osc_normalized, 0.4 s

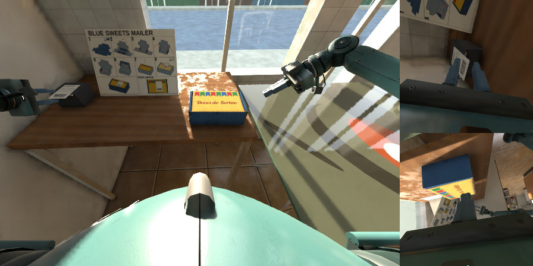R 536 -245 145, 2 76 -65, -100 1 -1, 0. L 554 572 120, 87 0 -50, -50 -1 -87, 26. Base. Head 0 49. Camera 107 0 414, 66 0 -75, 0 -100 0

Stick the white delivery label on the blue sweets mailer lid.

[0.000, 0.000, 0.000, 0.000, 0.000, 0.000, 1.00, 0.050, 0.251, -0.008, 0.008, -0.100, 0.014, 0.53, 0.000, 0.000, 0.000, 0.000, 0.000]
